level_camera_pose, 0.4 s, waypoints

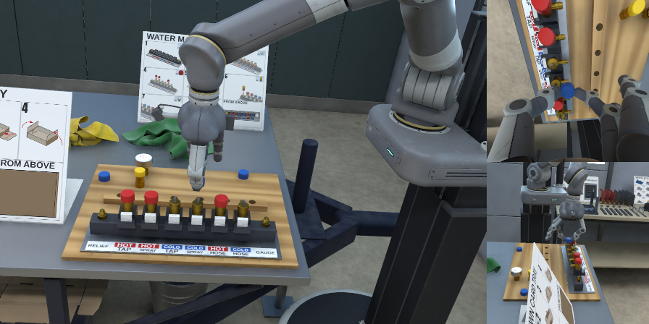R -40 549 890, 0 100 2, 7 -2 100, 22, tips 0 -24 175, 30 99 175, 0 21 178, -30 98 176. Camera 707, 5 49 87, 99 -10 0
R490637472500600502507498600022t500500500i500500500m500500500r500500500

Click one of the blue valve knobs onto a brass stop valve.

R491639466500600501494499600007t500513495m500481492
